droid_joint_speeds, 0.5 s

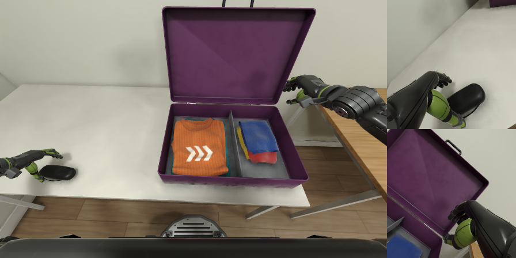R joints 33 75 -32 111 42 -39 40, 553 -372 307, 47 2 -88, 88 8 47, 34, tips 15 22 125, 21 71 125, 4 71 125, -12 72 122, -27 73 109. L joints -16 58 23 69 86 -56 -46, 355 625 70, -2 -1 -100, -99 11 1, 92, tips 15 7 124, 21 -100 125, 4 -100 125, -13 -101 121, -28 -100 104. Torso joints 473. Base. Head 0 52. Camera 96 1 675, 62 0 -79, 0 -100 0

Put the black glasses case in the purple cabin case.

[0.00, 0.00, 0.00, 0.00, 0.00, 0.00, 0.00, 0.64, 0.000, 0.000, 0.000, 0.000, 0.000, 0.000, 0.000, 0.000, 0.000, 0.000, 0.000, 0.000, 0.000, 0.000, 0.000, 0.17, -0.10, -0.14, -0.20, -0.01, 0.06, -0.18, 0.04, 0.000, 0.000, 0.000, 0.000, 0.000, 0.000, 0.000, 0.000, 0.000, 0.000, 0.000, 0.000, 0.000, 0.000, 0.000, 0.000, 0.000, 0.000, 0.000, 0.00, 0.00]
